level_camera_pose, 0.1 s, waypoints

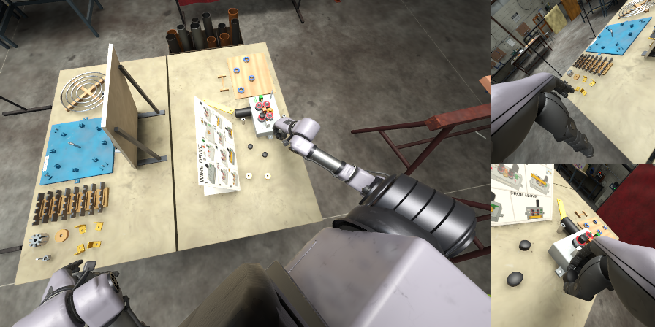R 166 742 397, 0 100 0, -51 0 86, 21, tips 14 28 124, 22 63 126, 5 64 125, -12 42 57, -27 39 52. L -441 554 -147, 0 100 0, 99 0 -17, 96, tips 15 12 123, 26 -105 124, 5 -106 125, -16 -106 122, -40 -102 103. Base. Camera 842, 0 95 32, 100 0 0
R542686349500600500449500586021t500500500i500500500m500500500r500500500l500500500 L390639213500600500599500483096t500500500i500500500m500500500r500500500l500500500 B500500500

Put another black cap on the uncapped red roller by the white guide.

R537680366500600500450500586006t502515496i499492498m500493497l500501499 L390638213500600500599500483096
